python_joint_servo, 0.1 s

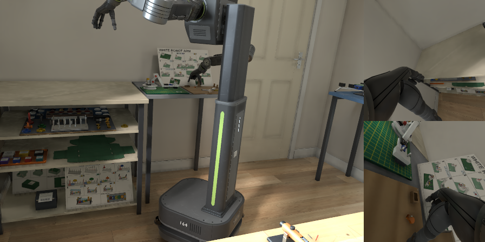R joints -32 40 17 100 36 -33 -14, 362 -487 844, 11 -28 -95, 99 12 8, 60, tips 13 -11 103, 13 87 104, 5 37 62, -8 34 56, -18 32 50. L joints -61 74 80 131 80 -76 26, 379 402 1196, 0 0 -100, -100 0 0, 81, tips 13 10 103, 18 -89 104, 3 -90 105, -11 -90 102, -24 -88 86. Torso joints 846. Base. Camera -635 1472 1205, 46 -84 -29, -86 -50 6
right.servo_j([-0.554, 0.690, 0.294, 1.751, 0.623, -0.575, -0.239])
right.gripper.move(0.060)
right.move_thumb(0.013, -0.011, 0.103)
right.move_index(0.013, 0.087, 0.104)
right.move_middle(0.005, 0.037, 0.062)
right.move_ring(-0.008, 0.034, 0.056)
right.move_little(-0.018, 0.032, 0.050)
left.servo_j([-1.064, 1.298, 1.404, 2.285, 1.401, -1.320, 0.460])
left.gripper.move(0.081)
left.move_thumb(0.013, 0.010, 0.103)
left.move_index(0.018, -0.089, 0.104)
left.move_middle(0.003, -0.090, 0.105)
left.move_ring(-0.011, -0.090, 0.102)
left.move_little(-0.024, -0.088, 0.086)
torso.move(0.846)
base.move(0.000, 0.000, 0.000)

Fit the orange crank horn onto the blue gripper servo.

right.servo_j([-0.546, 0.688, 0.289, 1.748, 0.612, -0.585, -0.237])
right.gripper.move(0.049)
right.move_thumb(0.013, 0.000, 0.105)
right.move_index(0.013, 0.082, 0.105)
right.move_ring(-0.009, 0.034, 0.056)
right.move_little(-0.018, 0.033, 0.050)
